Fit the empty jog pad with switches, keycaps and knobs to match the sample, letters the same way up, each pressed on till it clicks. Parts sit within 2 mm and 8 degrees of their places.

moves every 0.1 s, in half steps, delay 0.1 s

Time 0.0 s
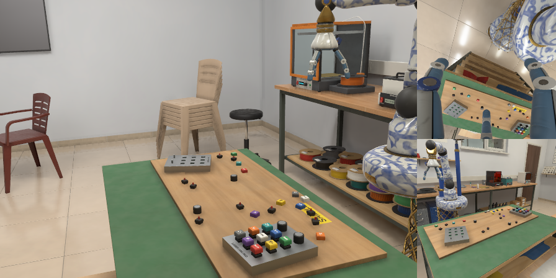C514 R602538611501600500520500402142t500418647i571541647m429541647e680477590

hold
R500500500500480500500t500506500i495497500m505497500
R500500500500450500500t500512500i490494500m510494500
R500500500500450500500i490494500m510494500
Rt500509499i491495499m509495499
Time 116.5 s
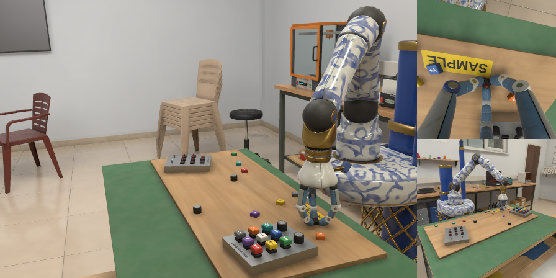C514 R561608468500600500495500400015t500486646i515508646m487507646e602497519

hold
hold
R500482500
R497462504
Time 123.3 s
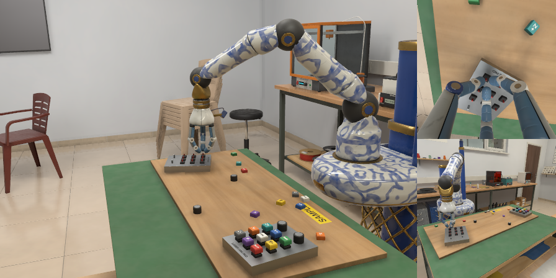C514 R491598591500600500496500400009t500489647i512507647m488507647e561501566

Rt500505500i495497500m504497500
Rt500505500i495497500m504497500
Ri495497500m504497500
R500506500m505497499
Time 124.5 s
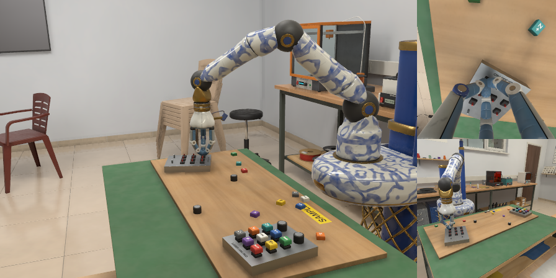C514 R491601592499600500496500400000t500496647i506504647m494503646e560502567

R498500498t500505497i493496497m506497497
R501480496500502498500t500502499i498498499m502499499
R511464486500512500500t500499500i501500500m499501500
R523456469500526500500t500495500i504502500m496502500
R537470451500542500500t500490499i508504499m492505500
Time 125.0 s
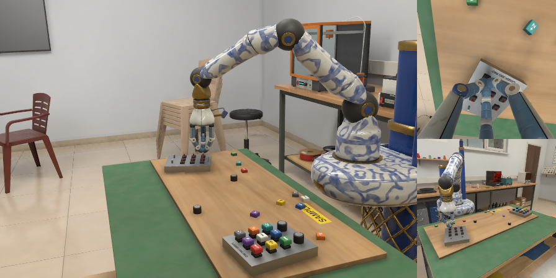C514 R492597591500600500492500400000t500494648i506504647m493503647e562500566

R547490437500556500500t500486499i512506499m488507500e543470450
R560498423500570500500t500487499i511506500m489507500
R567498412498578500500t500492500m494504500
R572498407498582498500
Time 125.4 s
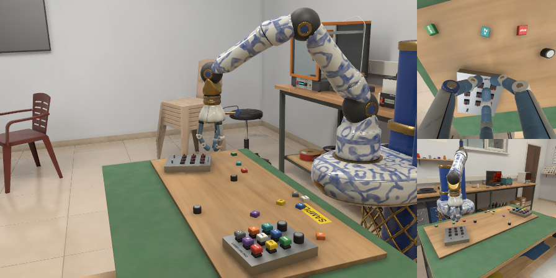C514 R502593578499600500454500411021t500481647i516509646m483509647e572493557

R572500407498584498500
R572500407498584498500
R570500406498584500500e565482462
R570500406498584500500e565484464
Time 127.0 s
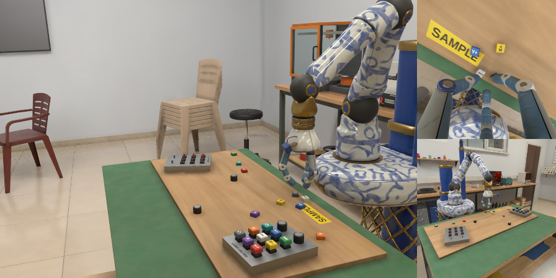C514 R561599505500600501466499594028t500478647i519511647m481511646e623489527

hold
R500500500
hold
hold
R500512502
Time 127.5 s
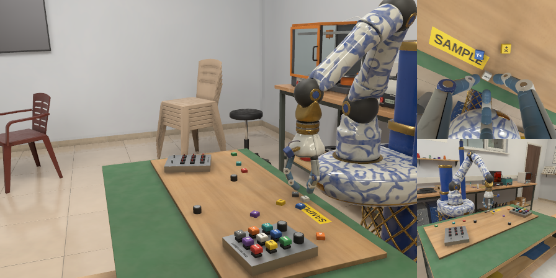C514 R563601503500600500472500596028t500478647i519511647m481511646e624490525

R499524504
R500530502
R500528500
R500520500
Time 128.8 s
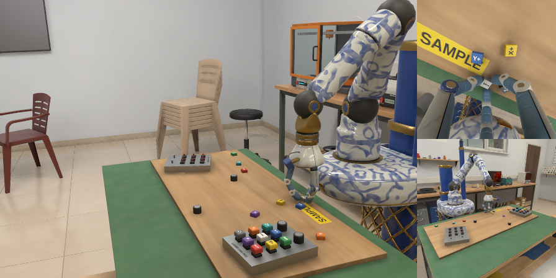C514 R563608503500600500472500596021t500483647i516509647m484509647e621492521

Rt500501499i498499499m501499499
R500502500t500504498i494496497m506497497
Rt500505497i491495496m509495496
hold
hold
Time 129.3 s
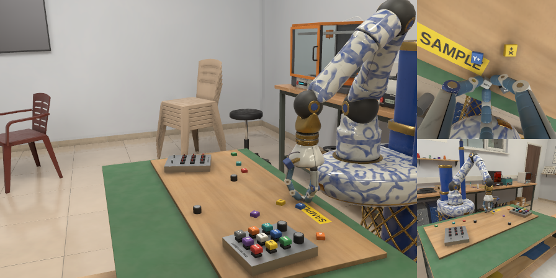C514 R563608503500600500472500596017t500485646i515508647m485508646e621492521

R500480500m507497497
R498460502500498500500
R488448514500488500500e507480530
R473448526500474500500
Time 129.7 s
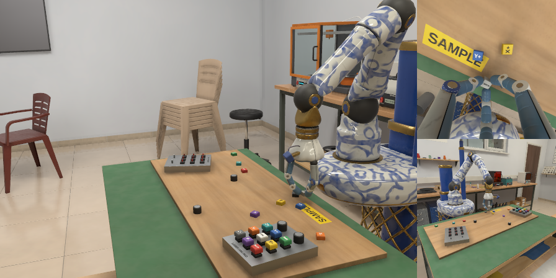C514 R562603504500600500470500595017t500485646i515508647m485508646e622490524

R458452544502458500500
R443460560502444500500
R431476572502430500500
R422492580502420500500
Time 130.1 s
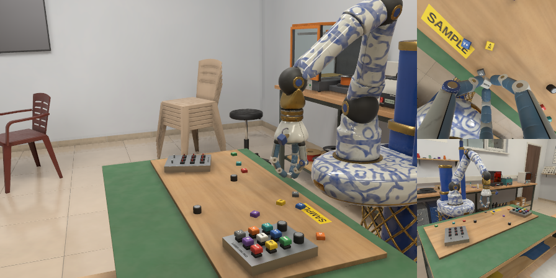C514 R552593514500600500439500580017t500485646i515508647m485508646e618485533

R419500584502418500500
R419500584502418500500
R419500584502416500500e435510513
R419500584502414502500e435514513
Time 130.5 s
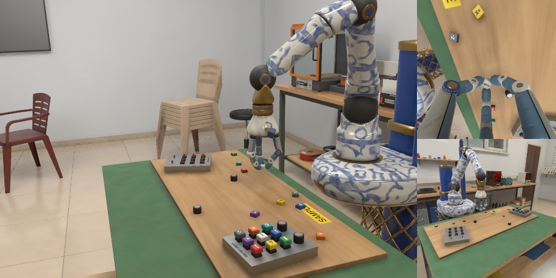C514 R535593531501600500405501531017t500485646i515508647m485508646e603485538

R419500584502414502500t500504498i492497496m508498497
R419498586502416500500
R419498586502416500500
R419500584500416502500
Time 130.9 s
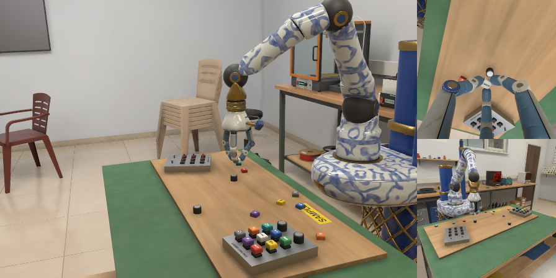C514 R517593549501600500405501469017t500485646i515508647m485509646e588488542

R421500584500416502500
R419500584502416502500
R419500584502416502500e432538543
R421500582502418500500e436542546
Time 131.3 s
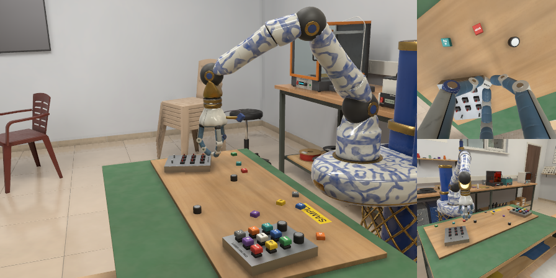C514 R499593566501600500441500419017t500485646i515508646m485509646e573494551

R431502572502428500500e443540547
R443504560500440502500e456534543
R461510542500456502500
R473516528500470502500
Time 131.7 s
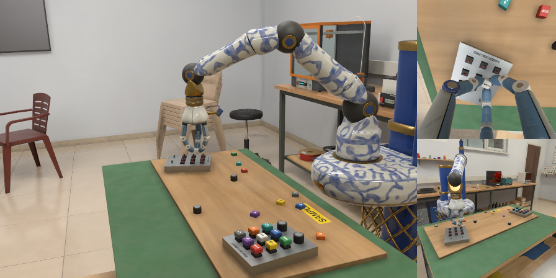C514 R485594581501600500487500401017t500485646i515508646m485509646e560503561

R486512512502486502500
R495504503502496502500
hold
R500500500
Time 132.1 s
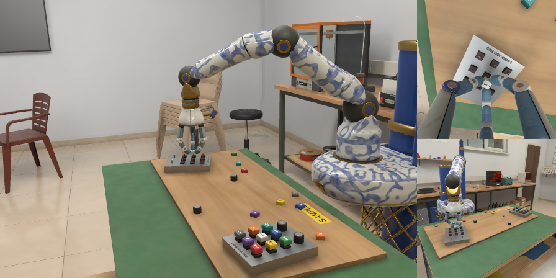C514 R483596583500600500497500400017t500485646i515508646m485509646e557506564

R500502500
hold
Rt500503499i491498496m508497496
hold
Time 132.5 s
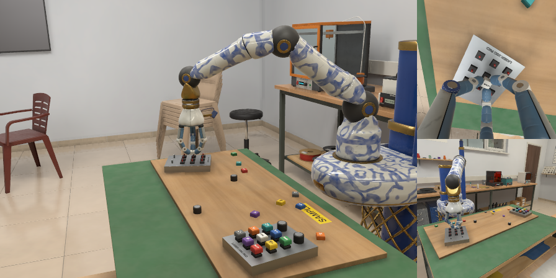C514 R483596583500600500497500400017t500485646i515508646m485509646e557506564

hold
R500504502496500501500
R499510504491502503500
R499514504
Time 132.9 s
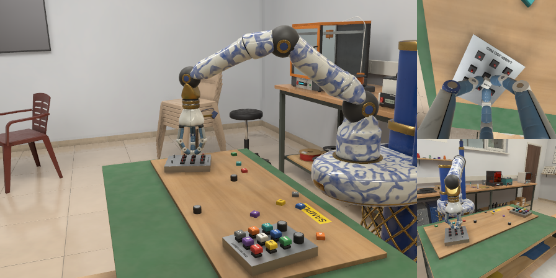C514 R483597583500600498496498400017t500485646i514509646m485509646e557506564

R500514500
R502512500498500500500
R502510500
R500506500498500502500
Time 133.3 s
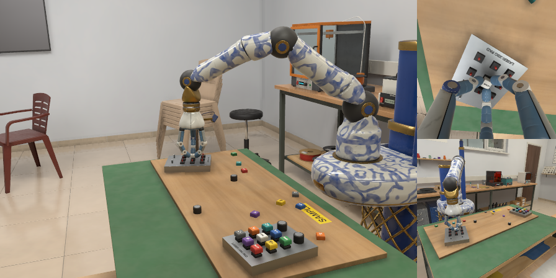C514 R483600584499600496496496400017t500485646i514509646m485509646e556507566

hold
hold
R500506500496500499500t500504498i490496496m511497496
R500512500492500501500t500507497i488495494m513495494
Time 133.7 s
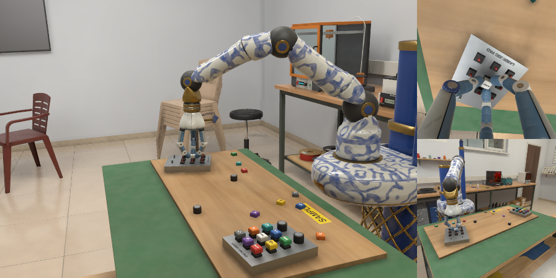C514 R483600583499600495496495400017t500485646i514509646m485509646e556507566

R500516500i487495494m514495494
R500516500
hold
hold
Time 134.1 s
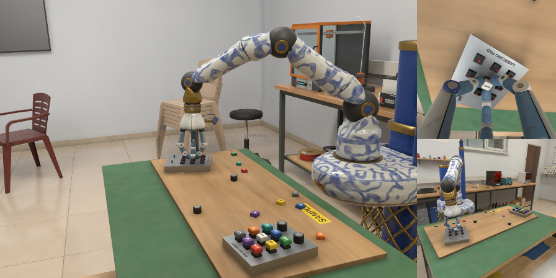C514 R483601584498600491496491400016t500487645i514509646m485509646e556507568

R498504498502498498500
R498496498506498499500
R498494498506500499500
R500494498
hold
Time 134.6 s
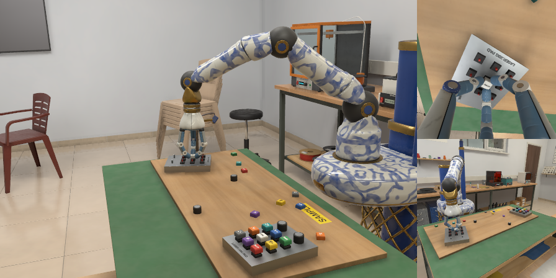C514 R483600584499600494496494400016t500486646i514509646m485509646e556507567

R500496498
Rm514496493
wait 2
Rt500503499i493497497m507498497
Rt500501500i499500500m500500501
Rt500499500i501501500m499501500
Rt500499500i501501500m499501500
Rt500498499i502501499m499501499
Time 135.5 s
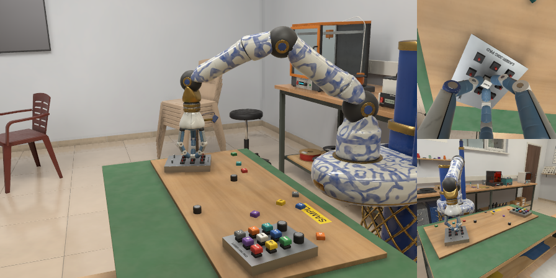C514 R483600583499600495496494400019t500484647i516509647m484509647e556507567

Rt500498499i502501499m498501499
hold
Rt500498500i501501500m499501500
Rt500498501
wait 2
R500488500t500499500
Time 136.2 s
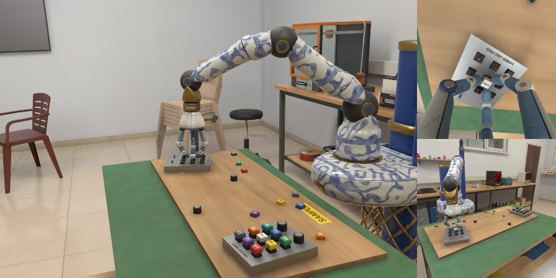C514 R483600583499600494496494400025t500480647i518510646m482510646e556507567

R502474498t500498500i501501501m499501501
R512468486
R523470469502498500500m499501500
R538480452i501500500
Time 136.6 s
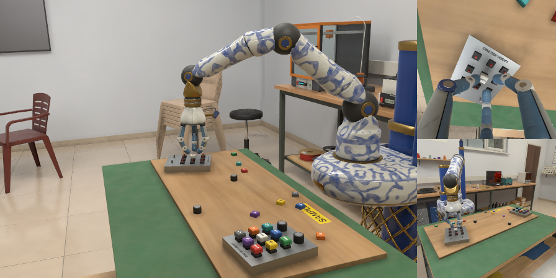C514 R484595581498600495496495400027t500478647i518511647m481511647e558504566

R551492436500498498500
R562498419500496498500e551462460
R570498408e558462457
R575498403502496498500
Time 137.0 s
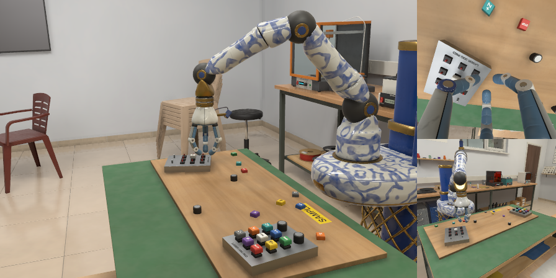C514 R496593567498600496499496400028t500478647i519511647m481511646e568496559

R577500403502496498500
R575500403500496498500
R575500405500496498500
R575500405500494498500
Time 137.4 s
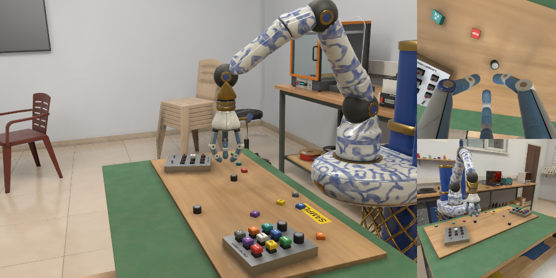C514 R513593546498600497501497400028t500478647i519511647m481511646e581488553

R575500403500494498500
R575500403500496498500
R575500403500496498500
R575498403500496498500
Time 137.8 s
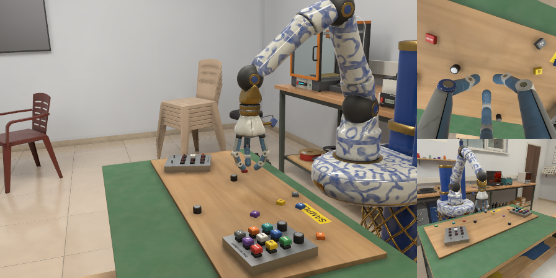C514 R529593526499600498505498400028t500478647i519511647m481511646e592484550

R575500403500496498500e533496475
R575504403500496498500e529500470
R575512405500496498500
R564522417500496498500
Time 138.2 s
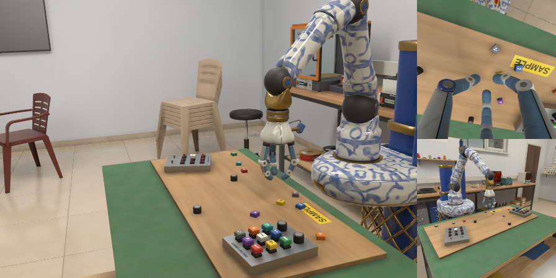C514 R546594506499600499508499400028t500478647i519511647m481511646e600483545

R552530432500496498500
R538530452
R526522468
R512512486
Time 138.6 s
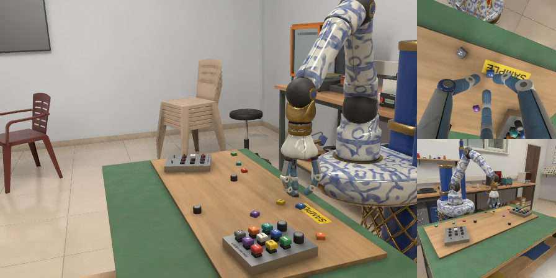C514 R556599493500600500510500400028t500478647i519511647m481511646e602485538

R503504496
R500502500
hold
hold
hold
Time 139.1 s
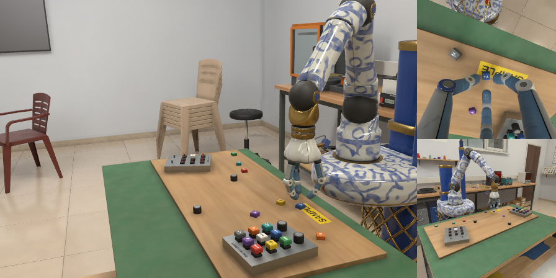C514 R557601492500600500510500400028t500478647i519511647m481511646e601486536

R500512502500498500500
R502526502
R500532500
R500528500
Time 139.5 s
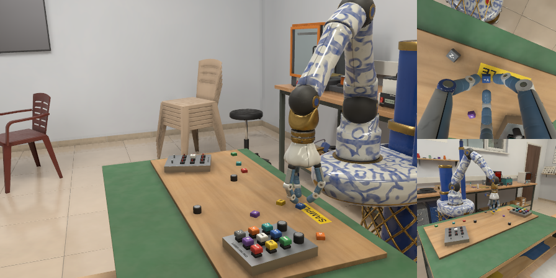C514 R557604492500600500511500401028t500478647i519511647m481511646e601487535

R500522502
R500514502
R500506500
hold
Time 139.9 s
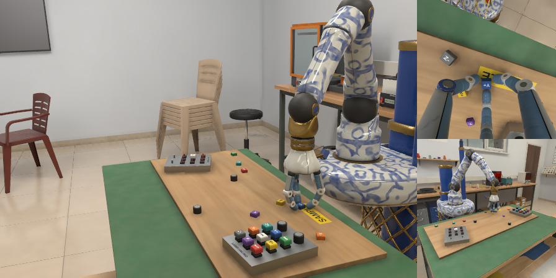C514 R557608492500600500511500401028t500478647i519511647m481511646e599489533

Rt500503500i498499500m502499500
Rt500505500i496498500m504497500
hold
Rt500505500i496498500m504497500
Rt500505500i496498500m504498500
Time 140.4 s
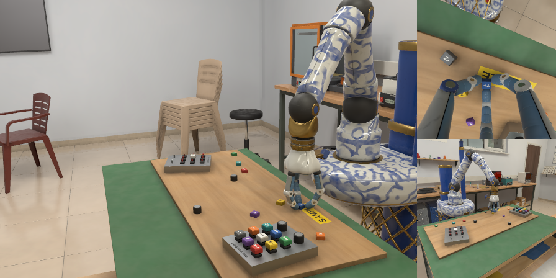C514 R557608492500600500511500401021t500482647i517509647m484509647e599489533

Rt500500499i500500499m505498500
Rt500503498i496497498m504498498
Rt500506497i492495496m507496496
Rm506497496
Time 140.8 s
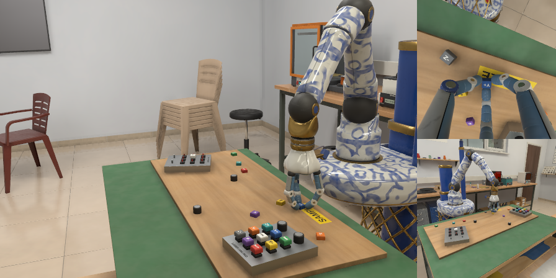C514 R557608492500600500511500401019t500482646i516509646m486508647e599489533

Ri493496497
Rt500505498
hold
hold
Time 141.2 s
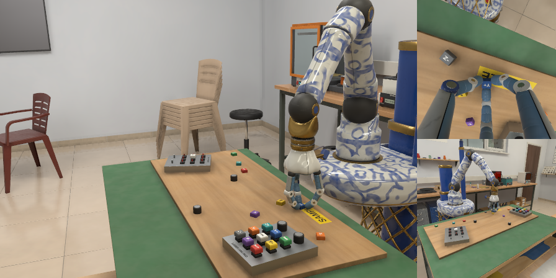C514 R557608492500600500511500401017t500484646i516509646m487508646e599489533

R500482500
R499462504
R489448516500504500500t500504498i494496497m504498498
R475446530500506500500t500503499i495496498m502499499
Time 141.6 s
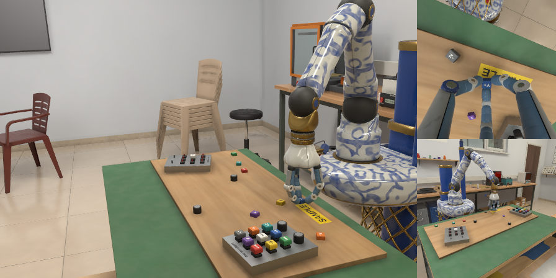C514 R557603492500600500511500401017t500484646i516509646m487508646e600487535

R455450549500510500500t500504499m503499499
R442458565500514500500t500504498i494495497m504498498
R430476582502516500500t500505498i493495497m505497498
R420492592502518500500e476502512
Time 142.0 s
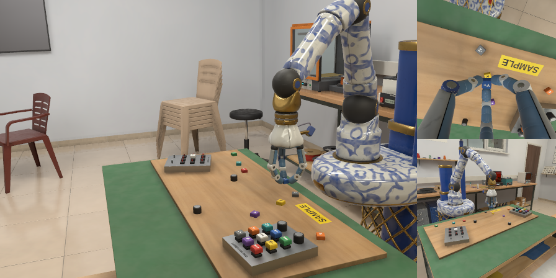C514 R547593504500600499502499400018t500483646i516509647m486508646e600484543

R415500597502520500500t500503499i495496498m503499499e468508507
R417500596500520500500t500504498i495496497m504499498e462510508
R415500597500520500500t500503499m503499499
R417500598502520500500t500504498m504498498
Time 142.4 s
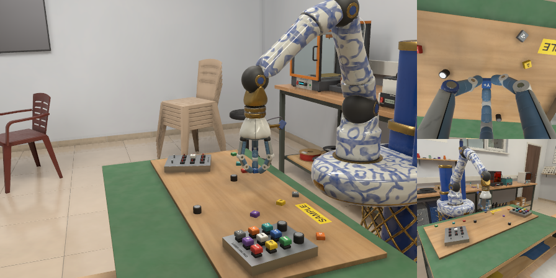C514 R528593524500600499488499401018t500483646i516509647m486508646e594485546

R417500596502520502500m503498499
R417500596502520502500m504498498
R417500596502520502500m503499499
R417500598500520500500i494495497m504498498
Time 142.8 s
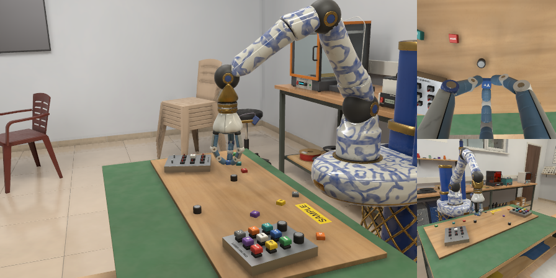C514 R510593544501600500473500404018t500483646i516509646m486508646e582489548

R417498598500518502500t500505498m505498498
R415500597502518502500i493495497e433546523
R417500596502520502500e433552525
R420500592500520502500
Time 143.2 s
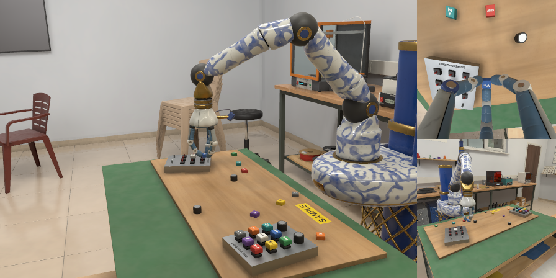C514 R492593564501600500460500409018t500483646i516509646m487508646e568498553

R430500582500516502500
R442502567502514502500
R458508548502510502500
R470514532500506502500
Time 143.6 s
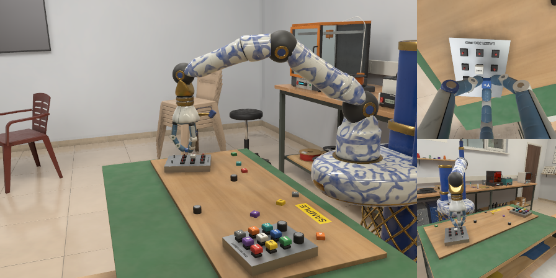C514 R477593581501600500449500414018t500483646i516509646m487508646e555510561

R485512516500504502500
R495506505t500503499i495496497m502499499
R500502498
hold
